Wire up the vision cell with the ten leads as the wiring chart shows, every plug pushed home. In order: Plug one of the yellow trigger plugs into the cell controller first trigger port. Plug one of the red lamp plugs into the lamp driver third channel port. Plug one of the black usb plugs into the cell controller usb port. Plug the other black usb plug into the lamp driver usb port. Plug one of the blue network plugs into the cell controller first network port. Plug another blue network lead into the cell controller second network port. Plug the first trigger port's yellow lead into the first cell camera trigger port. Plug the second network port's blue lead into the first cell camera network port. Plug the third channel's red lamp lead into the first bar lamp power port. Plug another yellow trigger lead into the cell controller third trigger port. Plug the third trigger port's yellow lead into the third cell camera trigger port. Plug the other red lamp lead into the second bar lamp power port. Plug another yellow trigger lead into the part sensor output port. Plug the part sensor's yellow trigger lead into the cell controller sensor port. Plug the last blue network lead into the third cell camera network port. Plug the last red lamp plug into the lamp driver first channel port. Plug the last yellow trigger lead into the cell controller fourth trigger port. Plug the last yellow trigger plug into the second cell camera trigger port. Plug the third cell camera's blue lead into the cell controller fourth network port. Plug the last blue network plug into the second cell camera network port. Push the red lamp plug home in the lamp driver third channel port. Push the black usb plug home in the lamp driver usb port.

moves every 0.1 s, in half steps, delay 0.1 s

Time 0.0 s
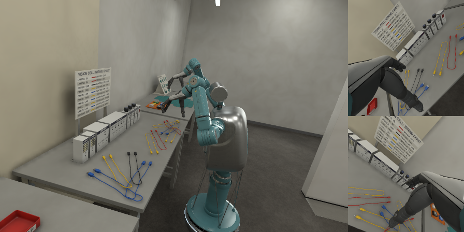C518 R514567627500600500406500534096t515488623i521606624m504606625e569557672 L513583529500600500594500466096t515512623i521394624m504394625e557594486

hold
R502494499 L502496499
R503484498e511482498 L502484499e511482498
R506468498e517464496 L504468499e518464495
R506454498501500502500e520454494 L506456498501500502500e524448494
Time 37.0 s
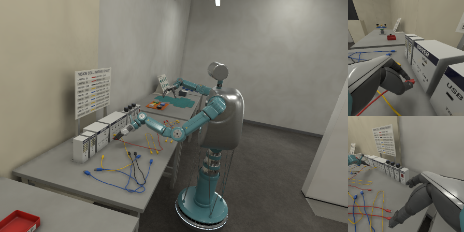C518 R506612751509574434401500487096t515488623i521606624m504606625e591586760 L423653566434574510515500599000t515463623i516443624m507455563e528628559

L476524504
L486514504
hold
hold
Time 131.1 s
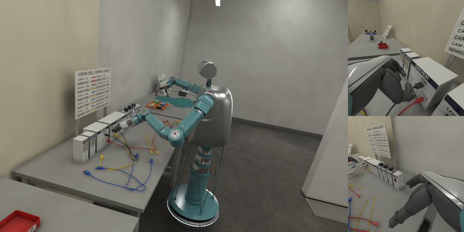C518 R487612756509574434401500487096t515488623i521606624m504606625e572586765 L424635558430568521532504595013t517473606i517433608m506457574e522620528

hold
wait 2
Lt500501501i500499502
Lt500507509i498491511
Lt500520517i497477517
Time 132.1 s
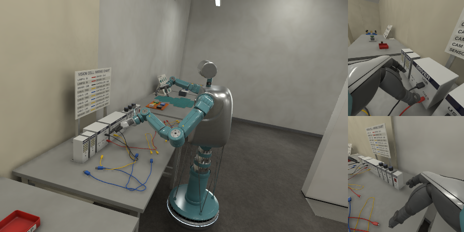C518 R487612756509574434401500487096t515488623i521606624m504606625e572586765 L425635558430568521532504595057t517501625i514402625m506456574e522619527

hold
hold
L499500498t499499500i500501500
L496502491500506500500t500494501i500505500
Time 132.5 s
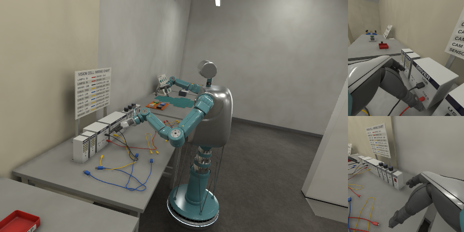C518 R487612756509574434401500487096t515488623i521606624m504606625e572586765 L425635558430568521532504595070t516512623i515399625m506456574e522619527

L492504481499514498500t500489501i500510500
L482506469501522497500t500485501
L469506460501528497500t500487500
L459506453501534497500t500488500i500506499
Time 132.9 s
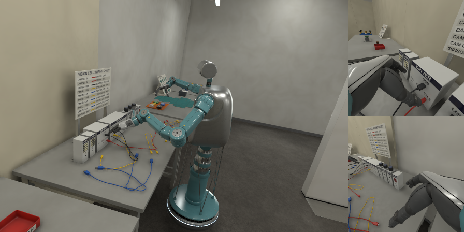C518 R487612756509574434401500487096t515488623i521606624m504606625e572586765 L423636555433569527541504591054t516501625i515410627m506456574e524617523

L454508449501538497500t500488500i500511500
L457506445501538497500t500488500i500512500
L463506448499538498500t500489500i500511500
L477506450499538498500t500491500i500512500
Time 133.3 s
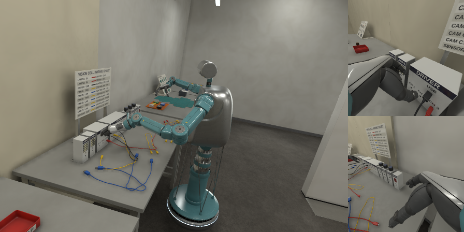C518 R487612756509574434401500487096t515488623i521606624m504606625e572586765 L415638545444570544563502577034t516487625i515419626m506456574e525609517

L492508455499538498500t500492500i500505500
L511510459499538498500t500498500i500506500
L529512464499536498500t500497500i500504500
L550512470499536498500t500499499i500504499
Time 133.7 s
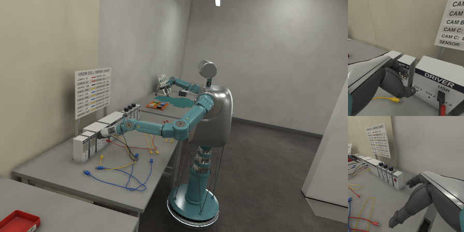C518 R487612756509574434401500487096t515488623i521606624m504606625e572586765 L413640536459572557582502557021t515477625i516428626m506456574e525601513

L568514477499538498500t501489498i501511498m500500498
L586516484499538498500t500499500i500502500m500500501
L594518491499536498500t500493499i500507499m500500499
L583516496499530498500t499503501i499495501m500500501e543464474
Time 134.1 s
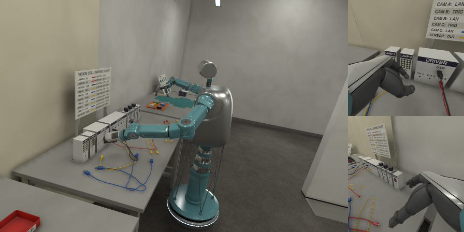C518 R487612756509574434401500487096t515488623i521606624m504606625e572586765 L428643531476573564594501534010t516472623i516437625m506457573e533596507

L569512500499526498500e528460481
L562512500501522497500e522460486
L558514500501518497500e521468488
L551516505500518500500
